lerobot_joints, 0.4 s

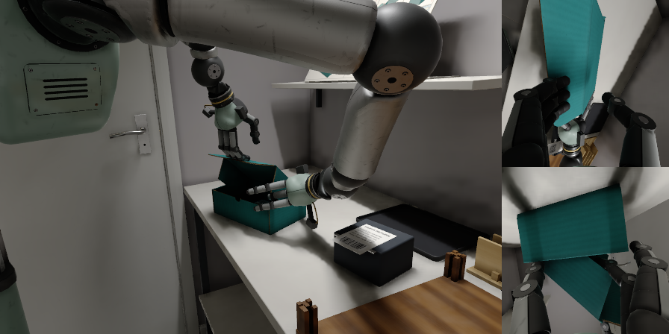R joints 69 54 -117 91 8 30 -27, 536 -122 875, 23 89 -39, -96 27 7, 78, tips 0 -75 145, 23 74 147, 0 20 147, -23 89 139. L joints 109 1 -112 111 -72 -17 16, 504 -41 1006, 48 -2 -88, 88 -5 48, 49, tips 0 35 145, 23 -32 146, 0 -32 146, -23 -32 146. Torso joints 787. Base. Camera -128 -653 1186, 70 67 -26, 68 -73 -6
{"right_j1.pos": 69.4, "right_j2.pos": 53.7, "right_j3.pos": -117.4, "right_j4.pos": 90.8, "right_j5.pos": 8.1, "right_j6.pos": 30.2, "right_j7.pos": -27.0, "right_grip.pos": 62, "right_thumb_x.pos": 0.0, "right_thumb_y.pos": -75.2, "right_thumb_z.pos": 145.2, "right_index_x.pos": 23.0, "right_index_y.pos": 74.1, "right_index_z.pos": 146.7, "right_middle_x.pos": 0.0, "right_middle_y.pos": 20.5, "right_middle_z.pos": 146.8, "right_ring_x.pos": -23.0, "right_ring_y.pos": 89.4, "right_ring_z.pos": 138.5, "left_j1.pos": 109.1, "left_j2.pos": 1.0, "left_j3.pos": -112.0, "left_j4.pos": 110.7, "left_j5.pos": -71.5, "left_j6.pos": -17.1, "left_j7.pos": 16.0, "left_grip.pos": 39, "left_thumb_x.pos": 0.0, "left_thumb_y.pos": 35.4, "left_thumb_z.pos": 144.6, "left_index_x.pos": 23.0, "left_index_y.pos": -31.8, "left_index_z.pos": 146.5, "left_middle_x.pos": 0.0, "left_middle_y.pos": -31.7, "left_middle_z.pos": 146.4, "left_ring_x.pos": -23.0, "left_ring_y.pos": -31.6, "left_ring_z.pos": 146.2, "t1.pos": 786.8, "forward.pos": 0.0, "left.pos": 0.0, "turn_left.pos": 0.0}

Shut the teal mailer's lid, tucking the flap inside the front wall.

{"right_j1.pos": 69.1, "right_j2.pos": 52.7, "right_j3.pos": -117.2, "right_j4.pos": 88.9, "right_j5.pos": 6.7, "right_j6.pos": 31.9, "right_j7.pos": -24.1, "right_grip.pos": 60, "right_thumb_x.pos": 0.0, "right_thumb_y.pos": -76.4, "right_thumb_z.pos": 144.6, "right_index_x.pos": 23.0, "right_index_y.pos": 73.4, "right_index_z.pos": 146.8, "right_middle_x.pos": 0.0, "right_middle_y.pos": 17.0, "right_middle_z.pos": 144.8, "right_ring_x.pos": -23.0, "right_ring_y.pos": 88.9, "right_ring_z.pos": 138.8, "left_j1.pos": 108.4, "left_j2.pos": -0.2, "left_j3.pos": -113.5, "left_j4.pos": 111.8, "left_j5.pos": -71.6, "left_j6.pos": -20.6, "left_j7.pos": 17.9, "left_grip.pos": 40, "left_thumb_x.pos": 0.0, "left_thumb_y.pos": 36.0, "left_thumb_z.pos": 144.4, "left_index_x.pos": 23.0, "left_index_y.pos": -33.1, "left_index_z.pos": 146.8, "left_middle_x.pos": 0.0, "left_middle_y.pos": -33.1, "left_middle_z.pos": 146.7, "left_ring_x.pos": -23.0, "left_ring_y.pos": -34.8, "left_ring_z.pos": 147.1, "t1.pos": 786.1, "forward.pos": 0.0, "left.pos": -0.2, "turn_left.pos": 0.0}
